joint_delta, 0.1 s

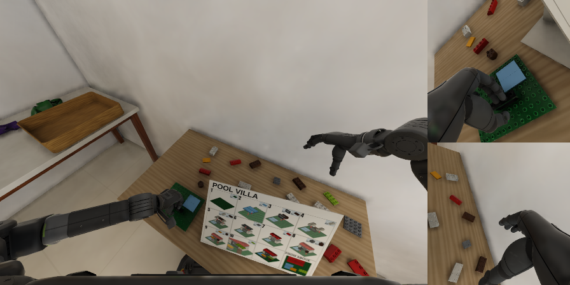R joints -2 66 19 126 71 -81 13, 366 -368 326, 0 0 -100, 96 26 0, 96, tips 15 -12 123, 21 106 124, 4 106 125, -13 107 122, -28 104 102. L joints 29 58 -76 125 20 -55 47, 285 169 63, -10 6 -99, -85 51 12, 19, tips 15 -27 124, 23 -60 123, 6 -62 124, -10 -40 66, -22 -39 60. Torso joints 374. Base. Head 0 47. Camera 68 -2 726, 68 0 -73, 0 -100 0

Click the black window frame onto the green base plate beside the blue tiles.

R503502497500501500502500t500500500i500500500r500500500l500500500 L496500494490507504495512t500501500i503485504m501490504r500500500l500501500 B500500500
